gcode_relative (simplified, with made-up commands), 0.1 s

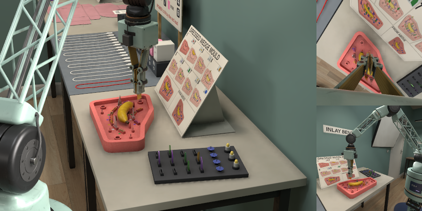R 721 -462 919, 0 0 -100, -85 -53 0, 1. Base. Camera -959 -50 1653, 87 -25 -42, -28 -96 0

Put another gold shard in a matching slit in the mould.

G91 G1 X0.0 Y-1.0 Z-9.2 A0.0 B0.0 C0.0 S0.0
